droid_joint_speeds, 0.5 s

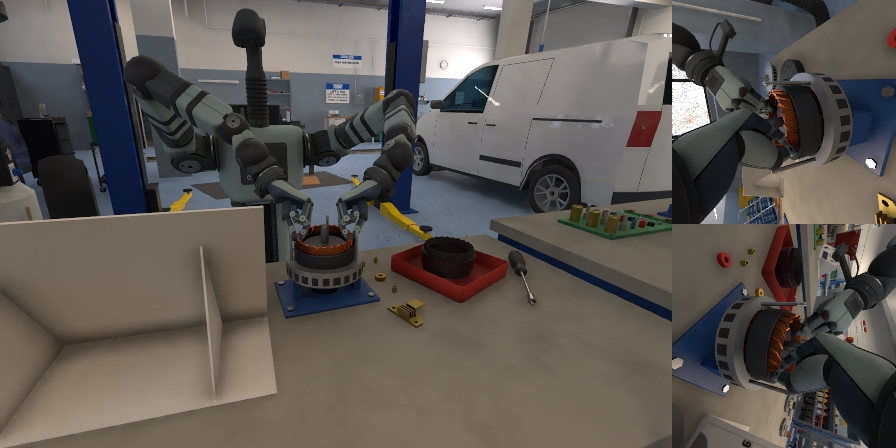R joints 135 13 48 106 22 9 -79, 554 12 134, 55 -16 -82, 29 96 1, 0, tips 13 35 104, 14 47 105, 6 38 53, -9 36 47. L joints 128 36 39 90 4 -35 -127, 587 121 134, 54 -18 -82, 30 95 -1, 0, tips 14 -36 103, 14 -48 105, 6 -38 52, -9 -36 47. Torso joints 620. Base. Camera 1192 -116 384, -90 30 -33, 31 95 1

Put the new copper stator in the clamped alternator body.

[-0.04, -0.01, -0.02, -0.01, -0.02, 0.03, -0.01, 1.00, -0.013, -0.058, 0.050, -0.018, 0.059, 0.059, 0.000, 0.000, 0.000, 0.000, 0.000, 0.000, -0.04, -0.01, -0.01, -0.02, -0.02, 0.02, -0.01, 1.00, -0.009, 0.056, 0.045, -0.017, -0.058, 0.060, 0.000, 0.000, 0.000, 0.000, 0.000, 0.000, 0.000, 0.000, 0.000, 0.000]
